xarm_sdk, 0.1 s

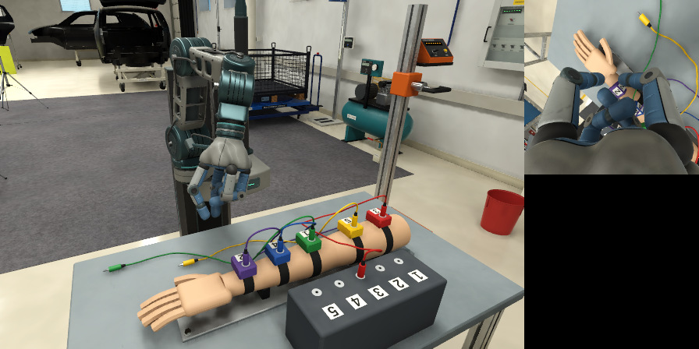R 585 -161 192, 27 -28 -92, 13 96 -25, 0, tips 0 -29 158, 28 0 158, 0 -16 129, 24 0 98. Base. Camera 1150 -339 552, -81 40 -42, 44 90 1
arm.set_servo_cartesian([585.1, -161.2, 192.3, -164.8, 16.9, 177.0])
arm.set_gripper_position(0)
arm.move_thumb(0.0, -29.0, 157.5)
arm.move_index(28.4, 0.0, 157.5)
arm.move_middle(0.0, -15.6, 128.5)
arm.move_ring(23.5, 0.0, 97.9)
base.move(0.0, 0.0, 0.0)

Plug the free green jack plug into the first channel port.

arm.set_servo_cartesian([546.2, -211.1, 174.2, -158.5, 9.2, 185.5])
arm.move_thumb(0.0, -29.0, 157.6)
arm.move_index(28.5, 0.0, 157.5)
arm.move_middle(0.0, -17.9, 126.6)
arm.move_ring(23.5, 0.0, 99.4)
